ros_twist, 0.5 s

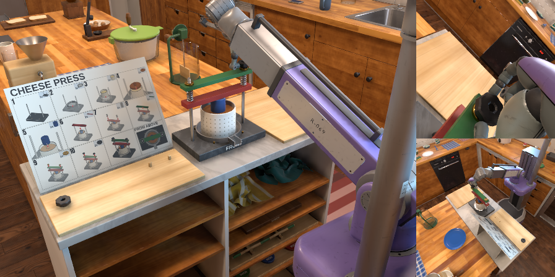R 648 -4 229, -1 0 -100, 23 -97 0, 16, tips 16 22 105, 17 75 105, 7 31 70, -7 28 65, -17 31 57. Camera -383 698 698, 76 -42 -50, -50 -87 -3

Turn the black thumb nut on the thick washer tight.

twist: {linear: {x: 0.000, y: -0.005, z: -0.001}, angular: {x: 0.01, y: 0.01, z: 2.22}}
gripper: {position: 0.023}
thumb: {thumb_x: 0.001, thumb_y: -0.008, thumb_z: 0.004}
index: {index_x: -0.001, index_y: 0.007, index_z: 0.001}
middle: {middle_x: 0.000, middle_y: 0.003, middle_z: 0.017}
ring: {ring_x: -0.001, ring_y: 0.001, ring_z: 0.014}
little: {little_x: -0.001, little_y: -0.003, little_z: 0.008}
